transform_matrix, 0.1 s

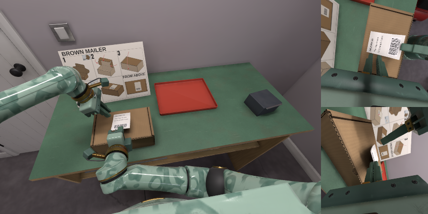R 404 103 139, 90 3 -43, 43 0 91, 0. L 485 155 157, 5 -33 -94, -100 -2 -4, 12. Base. Camera 102 -11 636, 62 -10 -78, -15 -99 0
right matrix: -0.028 0.425 0.905 0.404 1.000 0.003 0.029 0.103 0.010 0.905 -0.425 0.139; gripper: 0.000
left matrix: 0.008 -0.999 0.046 0.485 -0.943 -0.023 -0.331 0.155 0.331 -0.041 -0.943 0.157; gripper: 0.012
base: 0.000 0.000 0.000

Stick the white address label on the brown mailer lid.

right matrix: -0.029 0.427 0.904 0.398 1.000 0.004 0.030 0.103 0.010 0.904 -0.427 0.123
left matrix: 0.003 -0.998 0.062 0.491 -0.943 -0.023 -0.333 0.120 0.334 -0.058 -0.941 0.147
